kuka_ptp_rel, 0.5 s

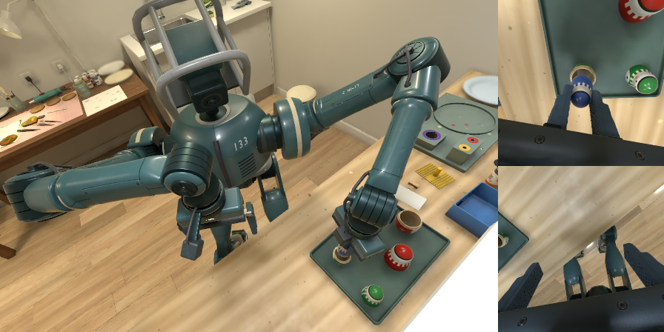R joints 127 15 -90 94 -54 97 -98, 352 1 1048, 0 0 -100, 0 -100 0, 110. L joints -25 133 23 119 -54 67 -39, 366 274 893, -7 -4 -100, 98 20 -7, 25. Torso joints 251. Base. Camera 573 100 1485, -67 -5 -74, 12 98 -17

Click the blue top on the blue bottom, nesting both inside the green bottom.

L: PTP_REL {A1 -1.39, A2 0.39, A3 -1.43, A4 1.99, A5 -3.29, A6 -3.84, A7 2.16}
L: GRIP(19.2)
